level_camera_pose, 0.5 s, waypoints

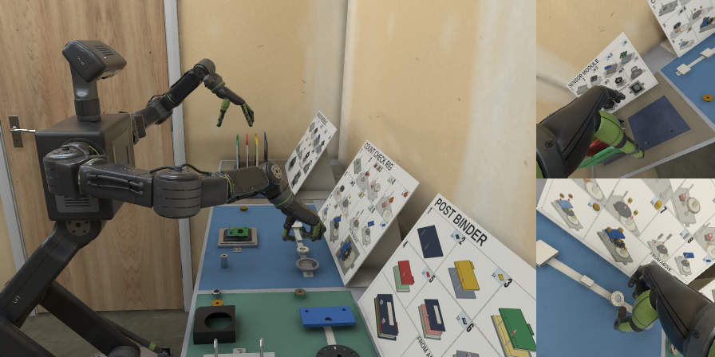R 99 528 1028, -1 100 0, 100 1 6, 26, tips 17 18 106, 16 75 107, 6 44 74, -10 40 66, -21 38 59. L -122 301 1545, 1 100 0, -100 1 -6, 96, tips 15 12 123, 21 -106 124, 4 -106 125, -13 -107 122, -28 -104 102. Base. Camera 565, 0 32 95, 100 -1 0
R525632507499600500600501506026t500500500i500500500m500500500r500500500l500500500 L470575636501600500400501494096t500500500i500500500m500500500r500500500l500500500 B500500500

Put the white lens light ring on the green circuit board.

R525640508499600500600501506027 L469575636
